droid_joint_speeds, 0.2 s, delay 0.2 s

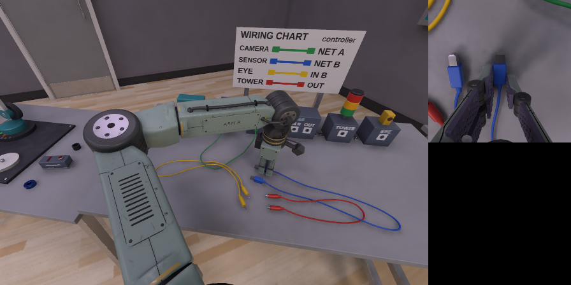R joints -42 102 86 114 -96 -83 -142, 689 -134 21, 14 -5 -99, 93 -33 15, 15. Torso joints 567. Base. Camera 240 7 506, 76 6 -65, 8 -100 0

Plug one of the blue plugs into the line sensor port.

[-0.01, 0.06, -0.06, 0.00, -0.04, -0.01, 0.05, 0.93, -0.004, 0.000, 0.000, 0.00]
